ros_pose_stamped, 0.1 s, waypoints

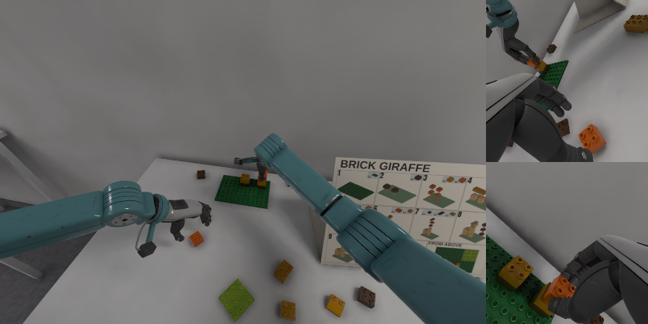R 648 -49 72, 2 2 -100, 99 -13 1, 25, tips 15 25 124, 20 65 125, 4 66 125. L 424 151 71, 1 0 -100, -66 75 -1, 62, tips 15 -8 124, 21 -86 126, 4 -85 125. Base. Head 2 42. Camera 151 3 573, 74 3 -67, 4 -100 0
right_pose: {position: {x: 0.6484, y: -0.0489, z: 0.0721}, orientation: {x: -0.751, y: -0.660, z: -0.012, w: 0.002}}
right_gripper: {position: 0.0253}
right_thumb: {thumb_x: 0.0148, thumb_y: 0.0252, thumb_z: 0.1243}
right_index: {index_x: 0.0196, index_y: 0.0654, index_z: 0.1254}
right_middle: {middle_x: 0.0041, middle_y: 0.0656, middle_z: 0.1249}
left_pose: {position: {x: 0.4237, y: 0.1506, z: 0.0710}, orientation: {x: -0.350, y: 0.937, z: -0.003, w: 0.002}}
left_gripper: {position: 0.0620}
left_thumb: {thumb_x: 0.0151, thumb_y: -0.0083, thumb_z: 0.1241}
left_index: {index_x: 0.0209, index_y: -0.0855, index_z: 0.1258}
left_middle: {middle_x: 0.0042, middle_y: -0.0851, middle_z: 0.1255}
base: {forward: 0.0000, left: 0.0000, turn_left: 0.000}
head: {pan: 0.036, tilt: 0.731}

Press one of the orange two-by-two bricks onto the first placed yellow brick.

right_pose: {position: {x: 0.6478, y: -0.0488, z: 0.0660}, orientation: {x: -0.751, y: -0.660, z: -0.011, w: 0.003}}
right_gripper: {position: 0.0107}
right_thumb: {thumb_x: 0.0187, thumb_y: 0.0583, thumb_z: 0.1122}
right_index: {index_x: 0.0197, index_y: 0.0439, index_z: 0.1174}
right_middle: {middle_x: 0.0044, middle_y: 0.0534, middle_z: 0.1211}
left_pose: {position: {x: 0.4239, y: 0.1504, z: 0.0704}, orientation: {x: -0.350, y: 0.937, z: -0.003, w: 0.002}}
left_gripper: {position: 0.0624}
left_thumb: {thumb_x: 0.0151, thumb_y: -0.0077, thumb_z: 0.1243}
left_index: {index_x: 0.0208, index_y: -0.0857, index_z: 0.1258}
left_middle: {middle_x: 0.0042, middle_y: -0.0853, middle_z: 0.1255}
head: {pan: 0.037, tilt: 0.731}
